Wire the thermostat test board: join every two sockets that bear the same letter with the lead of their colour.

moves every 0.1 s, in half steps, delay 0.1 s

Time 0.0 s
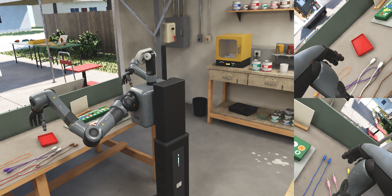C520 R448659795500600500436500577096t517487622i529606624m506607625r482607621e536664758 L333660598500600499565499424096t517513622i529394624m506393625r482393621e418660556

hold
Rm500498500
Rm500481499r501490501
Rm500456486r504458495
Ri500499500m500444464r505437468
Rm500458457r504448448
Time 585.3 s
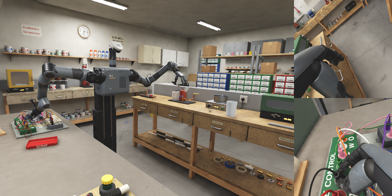C510 R248612588444567450451522584000t515534623i524556625m506545563r486543556e327509552 L587539695500600501432499573096t517513622i529394623m506393625r482393621e500539733

R498512496
R498502498500500500500
hold
hold
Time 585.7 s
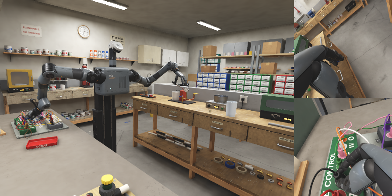C510 R248612588444566450451522584000t515534623i524556625m506545563r486543556e327509552 L587539695500600501432499573096t517513622i529394623m506393625r482393621e500539733

hold
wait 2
Ri498482492
R500502498500500498500t504516495i499485494m500500501r500499501
Rt503507498i500494497m500499505r500498504
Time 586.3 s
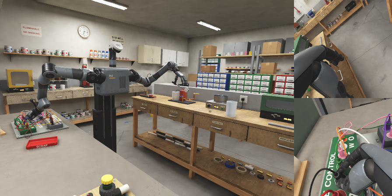C510 R248612588444567450451522584000t515534623i524556625m506545563r486543556e327509552 L587539695500600501432499573096t517513622i529394623m506393625r482393621e500539733

Rt502498500i500504500m500499507r500496507
Rt502495500i501506500m500498509r500498507
R498502498t502495500i501506500m500500507r500500506
Rr500500504
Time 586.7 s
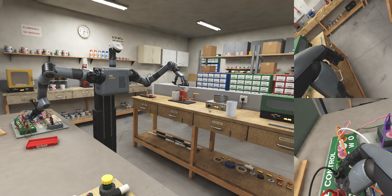C510 R249612588445567450451523584003t516532623i525560625m506544570r487540563e327508552 L587539694500600501432499573096t517513622i529394623m506393625r482393621e500539733

Rt500499500i500502500r500500502
Rm500500501
Ri500499500
R500498500
R500494498
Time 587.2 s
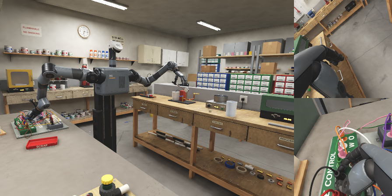C510 R248613588445567450451522584008t517529623i525564625m506544575r487540566e327509552 L586539694500600501432499573096t517513622i529394623m506393625r482393621e500539733

R498486498502500502500
R498482498
R498482498502500502500
R498480498502500502500
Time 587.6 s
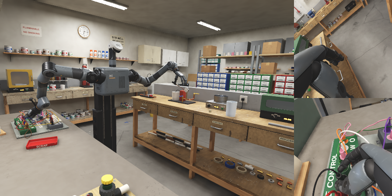C510 R248610587444567451451521584008t517529623i525563625m506544575r487540566e327506552 L586539694500600501432499573096t517513622i529394623m506393625r482393621e500539733

R500480498502500502500
R500486498
hold
hold
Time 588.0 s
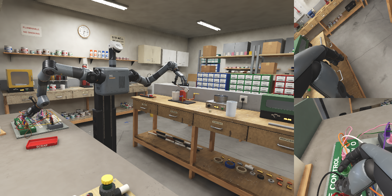C510 R248606587444567452451519585008t517529623i525563625m506544575r487540566e328503552 L586539694500600501432499573096t517513622i529394623m506393625r482393621e500539733

hold
R498500500t500504500i499496500
R498502500
R498502500t500504500i499495500
R498502500t500504500i499495500
R498502500i499495500
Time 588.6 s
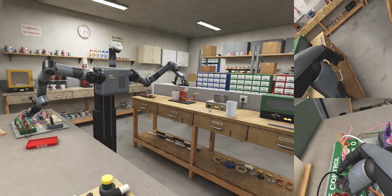C510 R247606587444567452451519585002t517533623i525559625m506544575r487540566e328503552 L586539694500600501432499573096t517513622i529394623m506393625r482393621e500539733

R500502500t500504500i499495500
R500504500t500504500i499495500
R500510500t500501500i500497500
R500514498t500506498i499493497m500500499
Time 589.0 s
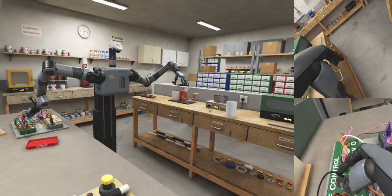C510 R247607587444567452451519585000t517536624i524554626m506544575r487540566e328504552 L586539694500600501432499573096t517513622i529394623m506393625r482393621e500539733

R500516498t501511496i499488495m500500497r500500497
R500520498t501516495i499485494
R500522498m500500497r500500497
R502524498m500500497r500500497
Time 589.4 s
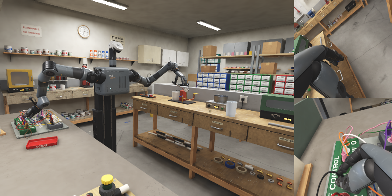C510 R247608587443566451450519585000t518536623i524552625m506544573r487540564e328505552 L587539695500600501432499573096t517513622i529394623m506393625r482393621e500539733

R500522500m500500497r500500497
R500528498
R500532498m500500497r500500497
R500536496
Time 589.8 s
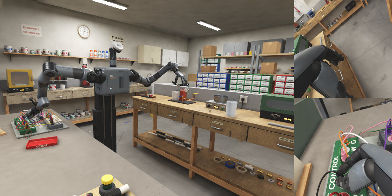C510 R247609587442566451450519585000t518536624i524551625m506544569r487540561e327507552 L587540695499600501431499573096t517513622i529394623m506393625r482393621e500539733

R500540496
R500544496m500500497r500501498
R500548496
R490508497500500498500
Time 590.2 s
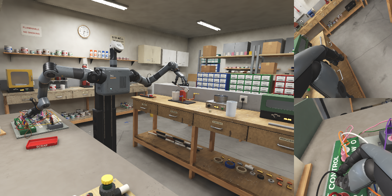C510 R247609588442565451450519584000t519535624i524551625m506544567r487540558e327508552 L588540695499600501431499573096t517513622i529394623m506393625r482393621e500539733

Rm500501498r500501499
L488490497
hold
hold
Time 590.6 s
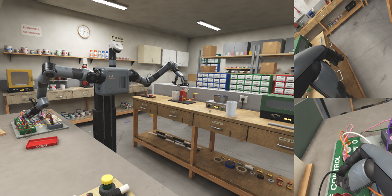C510 R246609587442565450450520584000t519537623i523547623m506545564r487542557e327507552 L586539694500600501431499573096t517513622i529394623m506393625r482393621e500539733

R502508504
hold
R496502500500500500500
hold
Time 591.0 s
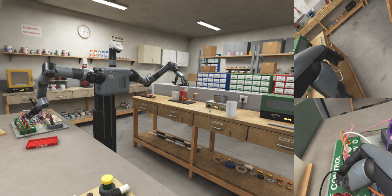C510 R246609587442564450450520584000t519537623i523547623m506545563r487542557e327507552 L587539695500600501432499573096t517513622i529394623m506393625r482393621e500539733

Rr500501500
hold
R498500500500500500500
hold
hold
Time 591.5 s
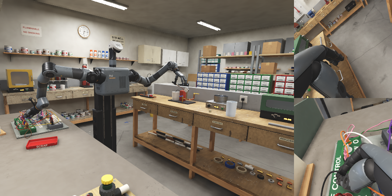C510 R245609586442564450450520584000t517538623i523547623m506545563r486543557e327507552 L587539694500600501432499573096t517513622i529394623m506393625r482393621e500539733

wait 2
Rt502508497i500496498m500500501r500500501
Rt501494500i501511501m500499505r500499505
Rt501482500i502525502m500500508r500498508
Rt500479501i502525501m500501507r500499506
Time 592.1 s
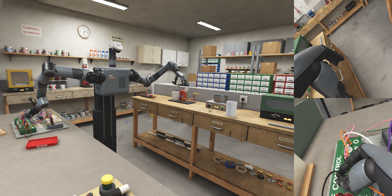C510 R245609586442564450450520584000t517536623i524552624m506544566r487542560e327507552 L587539694500600501432499573096t517513622i529394623m506393625r482393621e500539733

Rt500483500i502519500m500500506r500499505
Ri502515500m500499506r500499503
Rt500494500i501516501m500499505
Rt500493500i501517501
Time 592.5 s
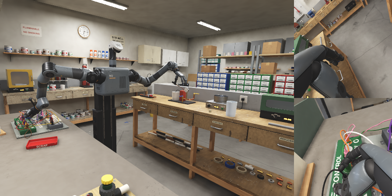C510 R246609586442564450449520584016t517522623i525565623m506544575r487540566e327507552 L587539694500600501431499573096t517513622i529394623m506393625r482393621e500539733

R496500506t500492500i502519501
Rt500491500i502521501
Rt500490501i502522501 L498500500
R495500508t500489501i502523501
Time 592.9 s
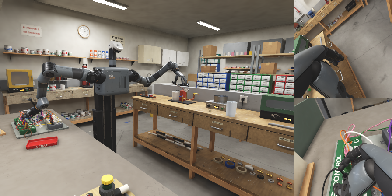C510 R246609585442564450449520584017t517522623i525567623m506544577r487540567e327507552 L587539694500600501431499573096t517513622i529394623m506393625r482393621e500539733

Rt499488501i502525501m500499499
Ri502526501
Rt499488500i503527500 L496498502
Ri503527499m500500499
Rt499487500i503528499
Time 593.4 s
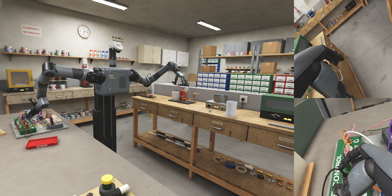C510 R246609585442564450449520584019t518520623i526569625m506543576r487540567e327507552 L587539694500600501431499573096t517513622i529394623m506393625r482393621e500539733

Ri503529499m500500499
Rt498486500i503530499m500500499
Rt498486500i503531498
Ri503531498
Ri503531497
Rt497486500i503532497
R493500511i503533497 L494496506
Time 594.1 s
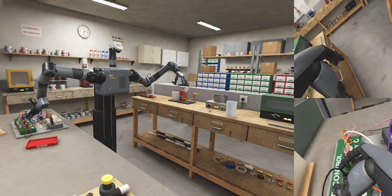C510 R246609585442564450449520584022t518519624i526571625m506544575r487540567e327507552 L587539694500600501431499573096t517513622i529394623m506393625r482393621e500539733

Ri503533497
Rm500501500 L494498504
hold
Rt497486499i503532496
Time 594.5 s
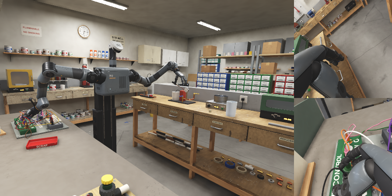C510 R246609585442564450449520584023t517518624i526572625m506544575r487540567e327507552 L587539694500600501431499573096t517513622i529394623m506393625r482393621e500539733

hold
Rm500499500
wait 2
Ri503532497
hold
R506496528502502498500i503532497
R523490544504502498500t496486499i503532496
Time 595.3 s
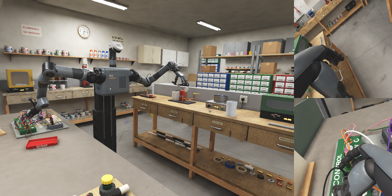C510 R246609585442564449449520584024t517518623i526573625m506544575r487540567e327507552 L587539694500600501431499573096t517513622i529394623m506393625r482393621e500539733

R530452552
R532404552t494493500i503528497
R533374542t494499500i501512498
R543372535t501509501i500497501e550412496 L504504504
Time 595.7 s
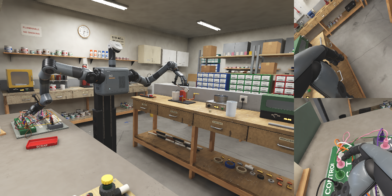C510 R251599593442566452451519585051t515505623i529602622m506544575r487540567e329498553 L586539694500600501432499573096t517513622i529394623m506393625r482393621e500539732

R544388529t503512500i498478503 L502502502
R538406523500498500500i497474503 L498498500
R528430520t502506500i498479502e538462493
R520446521i499489500e527478492
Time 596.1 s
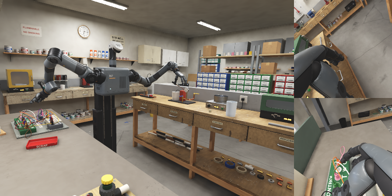C510 R260575599442565451450519585033t516515623i527586625m506544575r487540567e340481552 L587539694500600501432499573096t517513622i529394623m506393625r482393621e500539732

R511468513 L500500500
R504488506
R500498504 L502500494
R498500502
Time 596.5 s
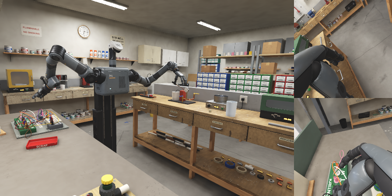C510 R263567602443565451450520584025t517518624i526575625m506544575r487540567e344478550 L586539695500600501431499573096t517513622i529394623m506393625r482393621e500539733

hold
hold
hold
hold
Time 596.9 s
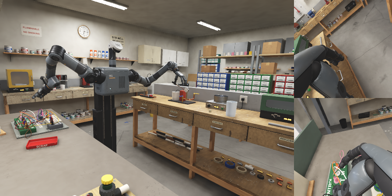C510 R263567602443565451450519584025t517518624i526575625m506544575r487540567e344478550 L586539694500600501431499573096t517513622i529394623m506393625r482393621e500539733

hold
hold
hold
hold
